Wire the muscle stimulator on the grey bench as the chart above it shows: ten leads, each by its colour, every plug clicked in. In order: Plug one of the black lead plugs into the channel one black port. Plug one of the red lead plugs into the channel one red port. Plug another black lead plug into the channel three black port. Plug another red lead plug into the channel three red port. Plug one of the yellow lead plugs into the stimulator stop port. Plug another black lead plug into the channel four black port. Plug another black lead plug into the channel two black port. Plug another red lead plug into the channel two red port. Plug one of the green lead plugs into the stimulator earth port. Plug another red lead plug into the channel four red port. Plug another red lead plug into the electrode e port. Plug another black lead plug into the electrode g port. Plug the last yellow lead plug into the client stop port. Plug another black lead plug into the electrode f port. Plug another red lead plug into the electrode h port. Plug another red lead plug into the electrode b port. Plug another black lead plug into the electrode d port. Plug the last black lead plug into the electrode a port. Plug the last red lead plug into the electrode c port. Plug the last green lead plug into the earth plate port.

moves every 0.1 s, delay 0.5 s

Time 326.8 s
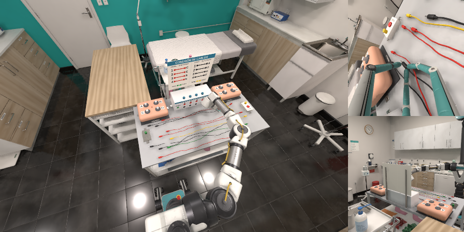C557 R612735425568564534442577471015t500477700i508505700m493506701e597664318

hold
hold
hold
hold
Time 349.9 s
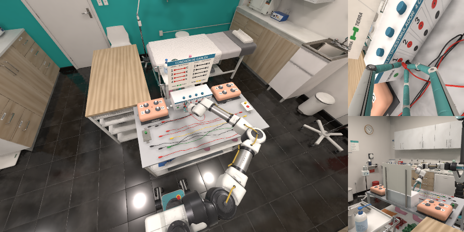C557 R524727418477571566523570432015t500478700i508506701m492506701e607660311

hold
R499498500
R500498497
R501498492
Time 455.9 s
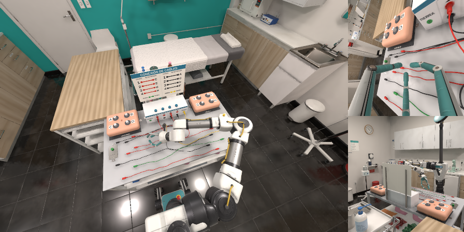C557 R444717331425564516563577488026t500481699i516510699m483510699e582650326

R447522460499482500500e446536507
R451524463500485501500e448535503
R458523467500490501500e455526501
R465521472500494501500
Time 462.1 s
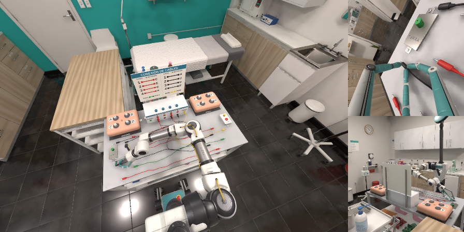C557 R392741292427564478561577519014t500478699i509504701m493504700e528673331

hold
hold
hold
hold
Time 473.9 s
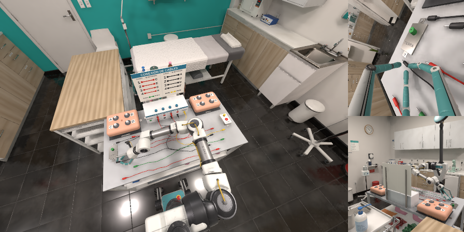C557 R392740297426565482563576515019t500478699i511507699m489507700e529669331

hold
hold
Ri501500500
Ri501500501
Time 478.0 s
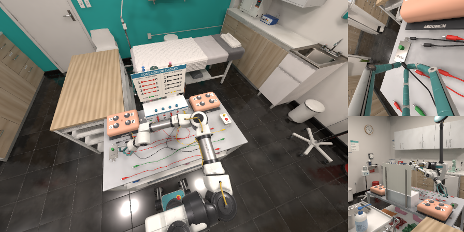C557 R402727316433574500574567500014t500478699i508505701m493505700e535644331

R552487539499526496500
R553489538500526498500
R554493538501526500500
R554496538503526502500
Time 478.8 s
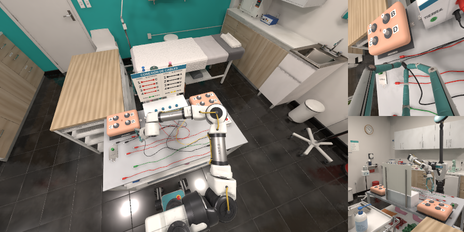C557 R434716343453583529571555456014t500478699i508505701m493505700e553624326

R545517533510524506500
R542523532511523505500e511520506
R537528530511521505500e505523508
R533533528510518504500e501528510
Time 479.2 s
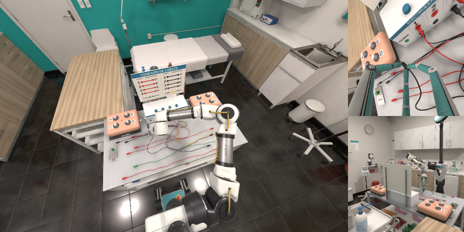C557 R452716357459580545553561441014t500478699i508505701m493505700e563622323

R527535524508513503500e501529510
R520534521505509501500e500529509
R513527515e502522507
R508520509e500515504
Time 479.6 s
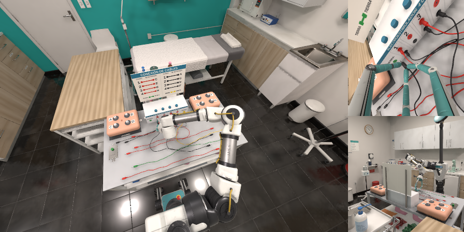C557 R467722370469571563532570436014t500478699i508505701m493505700e568627325

R504511504501501500500
R501504501
R500501499
hold
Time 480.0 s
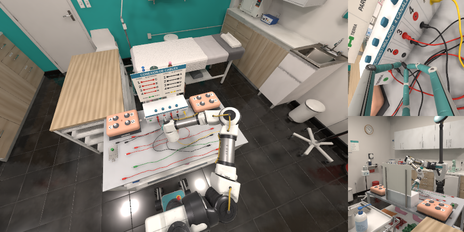C557 R476732378476565572521576438014t500478699i508505701m493505700e568635327

hold
hold
hold
hold
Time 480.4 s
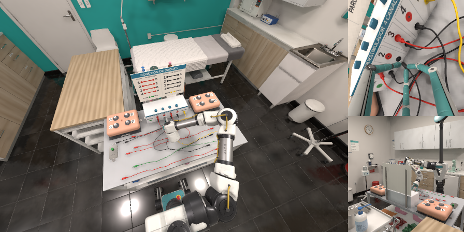C557 R478737381477564573520576439014t500478699i508505701m493505700e567638329

R499498499
hold
hold
R499498499
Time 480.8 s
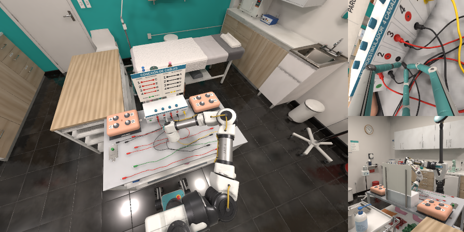C557 R478738381477564573520576439014t500478699i508505701m493505700e567638328

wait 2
R499498499502500501500
R498497500503500501500
R498497503503500501500
R497498505
R496499506502500500500
R496501506
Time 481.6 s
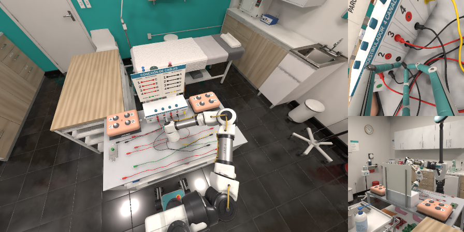C557 R478737381477564573519577439014t500478699i508505701m493505700e567638328

R496502505
R497502503
R497502503
R498501503
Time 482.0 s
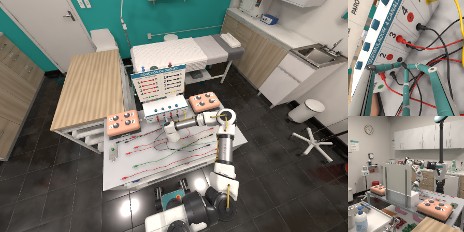C557 R477737383476562575519578441014t500478699i508505701m493505700e567639329

R498499504
R498498504
hold
R499498502
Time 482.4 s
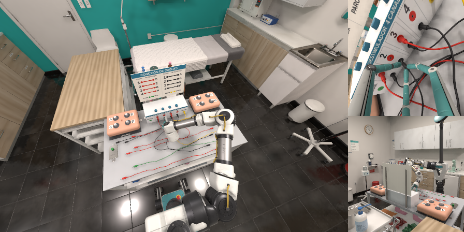C557 R476738385476561575519579442014t500478699i508505701m493505700e566640329

R499498502
hold
hold
R500498498e501499500
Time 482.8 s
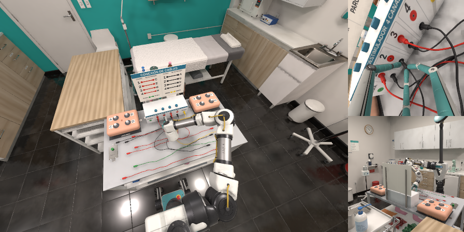C557 R476738386476562575519579441015t500478699i508507701m493506700e565640330

R501498495e501497499
R502499490
R503498487
R504500485
R503500488
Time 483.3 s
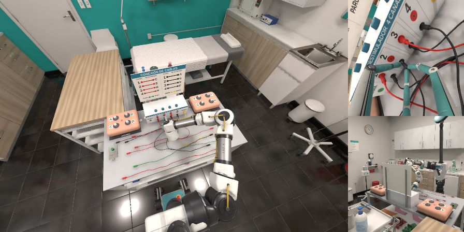C557 R476738386476562575519579441016t500478699i508507701m493507700e565640330

R502499491
hold
hold
hold
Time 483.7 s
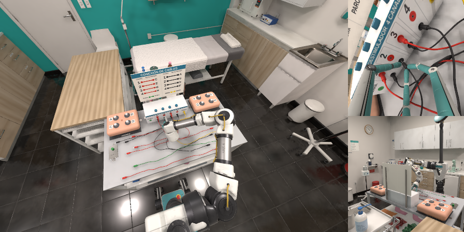C557 R476738384476561575519579442015t500478699i508506701m493506700e566640330

hold
hold
hold
R499498499502500501500
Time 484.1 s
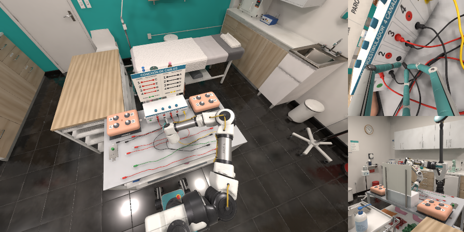C557 R477738382476561575519579442015t500478699i508506701m493506700e567641330

R499497500504501502500
R499497501506501502500
R499497503506501502500
R498498504
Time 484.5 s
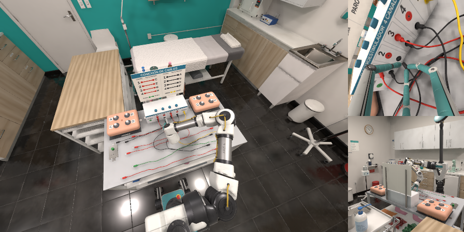C557 R477738381476561575519579442015t500478699i508506701m493506700e567641330

R498499505
R497500505
R497501504501500500500
R496502503
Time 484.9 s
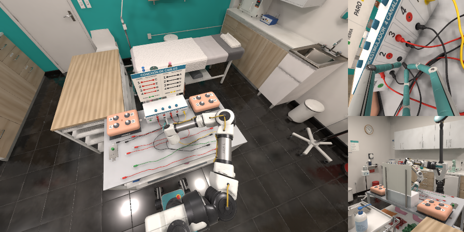C557 R477738382476558578517582445015t500478699i508506701m493506700e567642330

R496502503
R497500503
R498499504
R498498505
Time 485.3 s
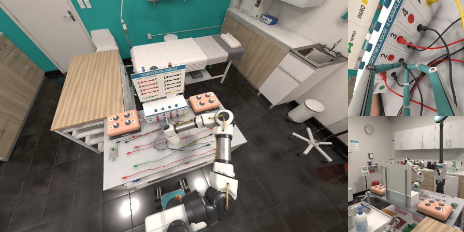C557 R477738384476556579516583447015t500478699i508506701m493506700e566644330

R498498505
Re498498500
hold
hold
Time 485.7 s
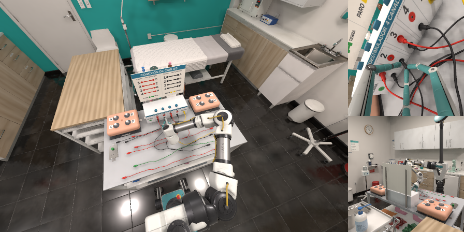C557 R476739385476555580516583447015t500478699i508506701m493506700e565644331

hold
R499497503
R499496505
R499495507
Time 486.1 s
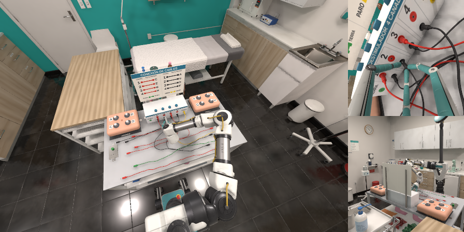C557 R475738387476555580516583447016t500478699i508507701m493507700e565644331

R498495508
R498495508
R497495510m509496497
R497495512i494496498
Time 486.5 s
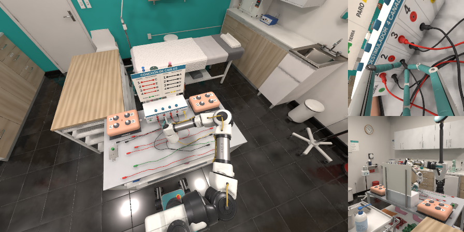C557 R475738387476556579516583447016t500478699i508508701m493507700e564643331

R496495513m506495498
R496495513i494493498m505494498
R496496511
hold
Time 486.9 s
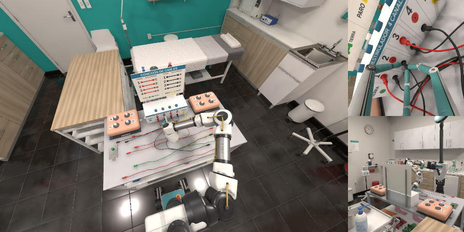C557 R475737388476556579516583447018t500478699i508509701m493509700e565643331

R497496510
hold
hold
R498497508i497495499m503496499
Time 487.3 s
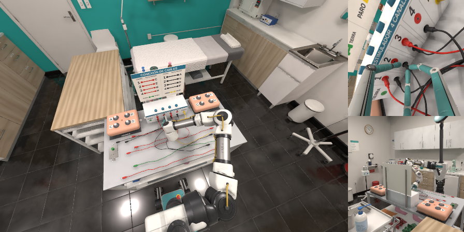C557 R474737390476556579516583446020t500478699i509511701m493511700e564643331

R498498506i500499500m500499500
R499499503t500499500i501500500m499500500
R501501499t500498500i501499500m498499500
R502501494t500497500i502499500m498499500e502501500
R503499490t500499500
R504493484501499500500t500501500m499500500
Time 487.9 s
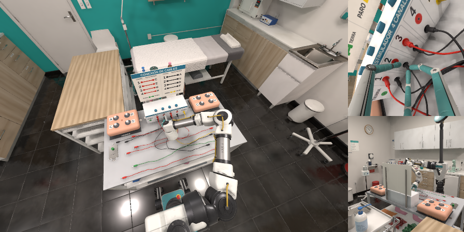C557 R474736391476557579516582446023t500478699i509514701m493513700e564643331

R505486480500498500500t500503500i502500500m497500500
R503476476500494499500t500504500i505499499m493499500
R499468473500489499500t500504500i505497499m494498500e524476488
R494465469499483499500t500502500i503497499m496498500e528470483
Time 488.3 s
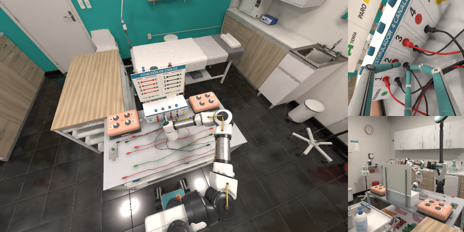C557 R475736390476555580516583447027t500475700i511514701m491513700e565642330

R489465467499479498500i501497500m498498500e529471482
R484470465499476498500e533483483
R479474464499475498500e531490485
R475479464499474499500e524494488
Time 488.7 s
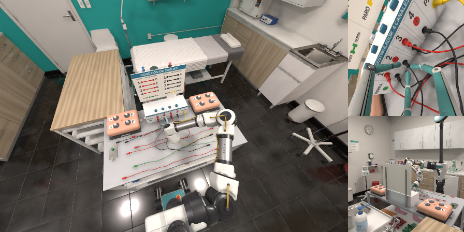C557 R476732383473555579518583448027t500479699i515513700m486513700e570638328

R471483464499474499500e517499492
R469488465499474499500e509495494
R467491465499474499500m500499500e501489496
R466494466499474498500
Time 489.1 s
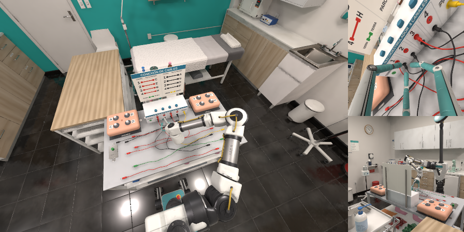C557 R472722372456557570532582453026t500481699i517510700m483510700e579631323

R465497466499474498500
R464501467499474498500
R464504468499474499500e460469499
R463506469499474499500
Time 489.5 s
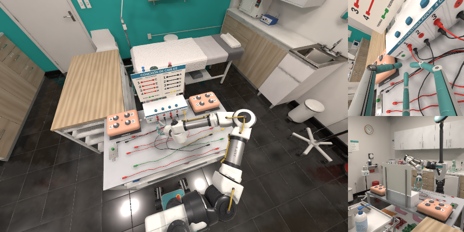C557 R461717360440559554546581463026t500481699i517510700m483510700e582629321

R464508469499474499500
R464510470499474498500
R464513470499474498500
R464516471499474498500e432485495
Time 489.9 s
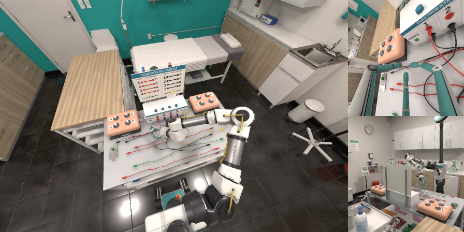C557 R449717348428561534556579477026t500481699i517510700m483509700e573621321

R464519471499475498500e437500499
R465523472499476498500
R466526473499477498500
R468527475499482499500
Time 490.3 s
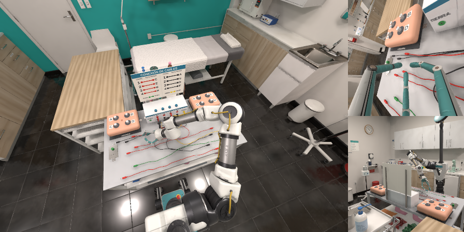C557 R437720337422562511562578494026t500481699i517510700m483509700e552610319

R472526478499487499500
R479521482
R486515487
R492508492
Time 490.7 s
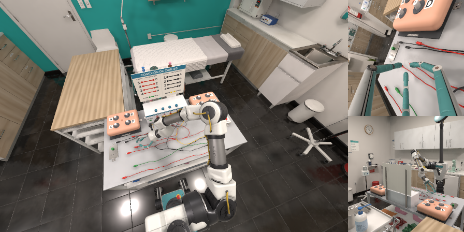C557 R426727326424564488563577511026t500481699i517510700m483509700e532611319

hold
hold
hold
hold
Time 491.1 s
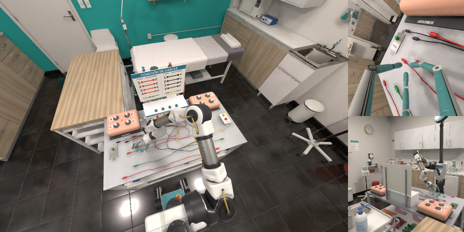C557 R418735319427564477562576519026t500481699i517510700m483509700e522617320

hold
hold
R500500499
hold
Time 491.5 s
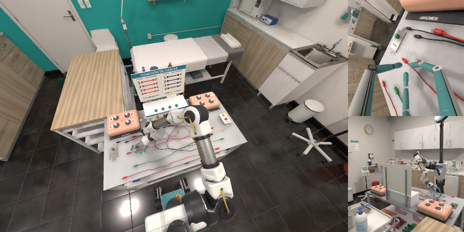C557 R417737318427564476561577519026t500481699i517510700m483509700e521618321

hold
Rt500497500i496497500m505498500
hold
Ri496497500m505498500
hold
Rm501499500
Ri499500500
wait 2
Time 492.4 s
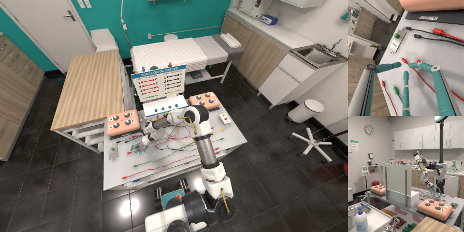C557 R417737318427564477561577519022t500478699i513507700m488507700e521618321

hold
R495501498
R490503496
R482507494501499500500
R477509492
R477511492
R480511493500499500500
R486511495
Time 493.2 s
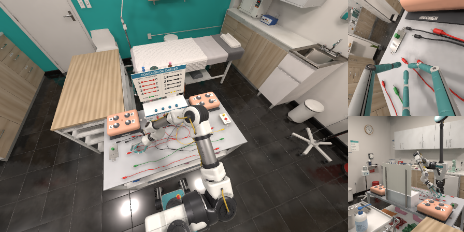C557 R416737318427564477561577519020t500478699i511507700m489507700e520618321

R492510496
R496508498
R498506498
hold
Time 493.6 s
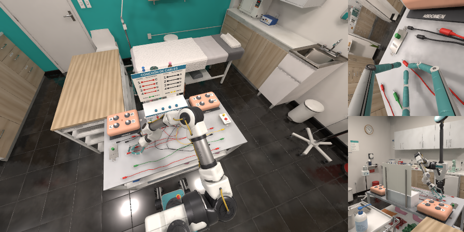C557 R409741316427565476561576520020t500478699i511507700m489507700e514622320

R499501499
hold
Rm499501499
Ri501502499m499502499
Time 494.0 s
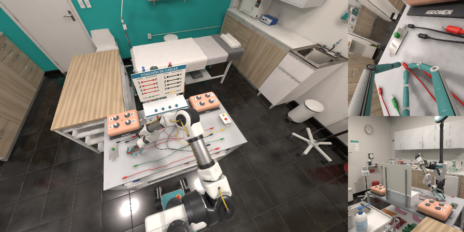C557 R407744315428564475561576521020t500478699i511507700m489507700e512625321

Ri501503499m499503499
Ri501504500m499501501
Ri501504501m500501501
Ri496500501m503499501
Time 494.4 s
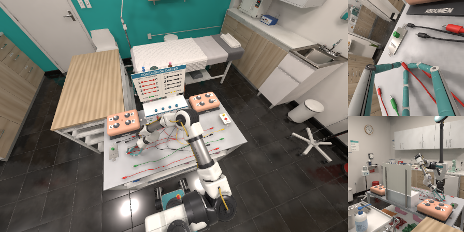C557 R407745315428564476561576521019t500478699i511506700m489506700e512626321

Ri496500501
Rm503499501
Ri496500501m503499501
Rm503499501
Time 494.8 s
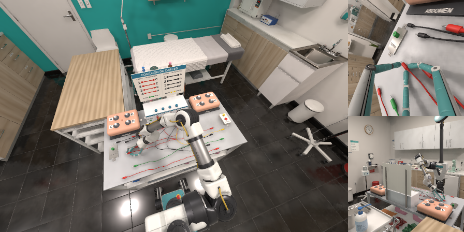C557 R407745315428564476561576521020t500478699i512507699m488507699e512626321

Ri496500500m504499500
Ri494499499m506498499
Ri493498498m508498497
Ri492497497m508498497
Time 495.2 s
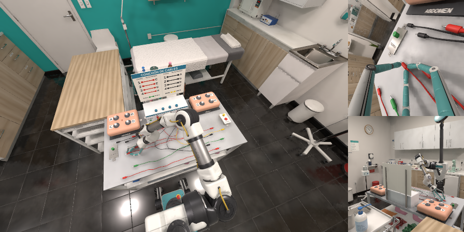C557 R407745315428564476561576521017t500478699i509505700m491505700e512626321

Rm508499497
Ri492498497m509500497
Ri491499497
Ri491500497
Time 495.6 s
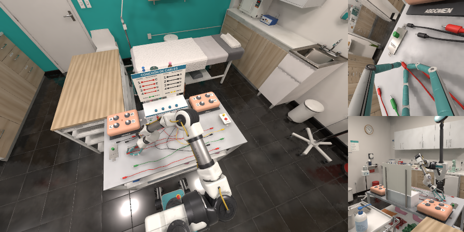C557 R407745315428564476561576521015t500478699i508504701m491504701e512626321

Rm509500497
hold
hold
hold
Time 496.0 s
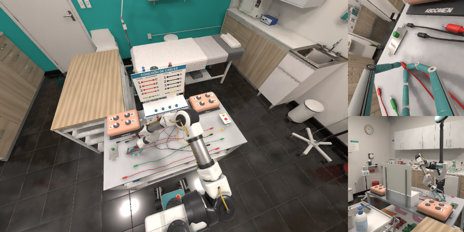C557 R407745315428564476561576521014t500478699i508503700m492504700e512626321

R500498499
R500495500
R501489503500501500500
R503483507500502500500
R507475515500505500500
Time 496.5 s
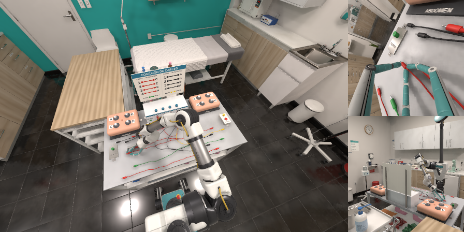C557 R407745315428564476561576521014t500478699i508504700m492504700e512626321

R511470520500508500500
R512472520500510500500
R510479516500510500500
R507488509500507500500
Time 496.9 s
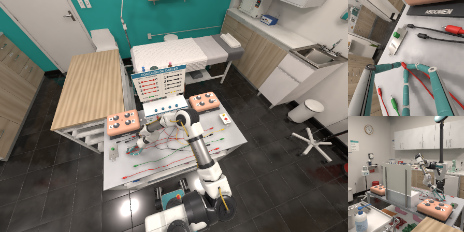C557 R407743315427564476561576520014t500478699i508504700m492505700e513623320

hold
hold
hold
R499498499
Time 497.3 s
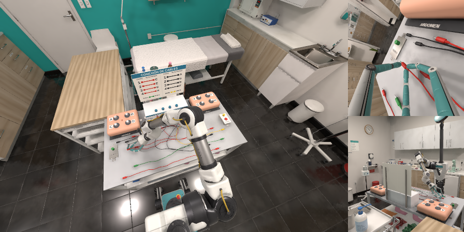C557 R410734322425564482563577515014t500478699i508504700m492505700e518616319

hold
R501497501500501500500
R504495503500504500500
R510490508500508500500
